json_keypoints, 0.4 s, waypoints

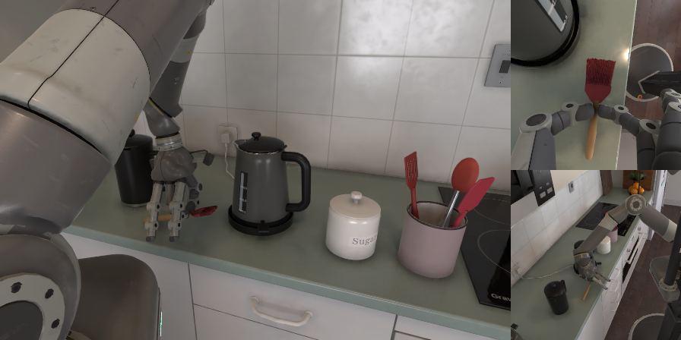R 202 542 53, 14 -16 -98, -51 -86 7, 3, tips 0 -15 157, 30 113 166, 0 12 160, -30 113 166. Camera 211 -179 479, 21 89 -40, 97 -23 -1
{"arm": {"points": [186.0, 561.1, 170.7, 208.3, 552.1, 52.6, 196.3, 532.0, 54.2], "thumb": [0.0, -15.2, 157.2], "index": [30.3, 113.0, 166.2], "middle": [0.0, 11.6, 160.1], "ring": [-30.3, 113.0, 166.2]}}

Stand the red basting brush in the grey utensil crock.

{"arm": {"points": [208.5, 501.6, 194.0, 260.5, 482.3, 87.1, 251.3, 464.5, 87.7], "thumb": [0.0, -12.7, 156.1], "index": [30.3, 113.1, 165.9], "middle": [0.0, 6.6, 158.0], "ring": [-30.3, 113.1, 165.8]}}
